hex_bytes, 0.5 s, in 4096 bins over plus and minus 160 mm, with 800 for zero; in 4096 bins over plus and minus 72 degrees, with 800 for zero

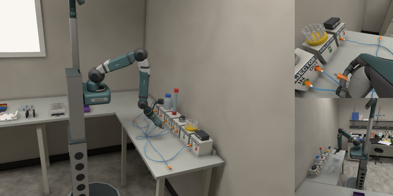R 140 785 1580, 40 71 57, 45 39 -80, 1, tips 18 35 105, 19 57 107, 7 45 62. Camera 897, 1 34 94, 100 -4 0

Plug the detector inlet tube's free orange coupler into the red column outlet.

7EA472C9D8CB78A912FF480F81D7E48107E67E5800800800
